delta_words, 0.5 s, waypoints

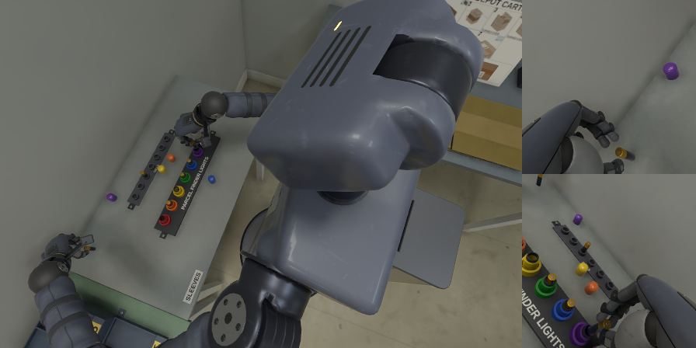R -231 809 408, 0 100 0, -100 0 2, 4, tips 15 36 124, 25 54 125, 6 55 125, -10 43 56, -22 42 51. L -556 850 60, 0 100 0, 75 0 -66, 22, tips 15 -28 125, 24 -65 126, 6 -65 126, -10 -40 66, -21 -39 59. Base. Camera 1777, 0 94 34, 100 0 0

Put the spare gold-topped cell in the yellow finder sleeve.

R down 26 near 1 tipaway 0 close 4t502512496i498493497m500494497r501499500l501499501 L right 2 down 20 away 1 tipaway 0 close 1t500500500i500500500m500500500r500500500l500500500 B500500500
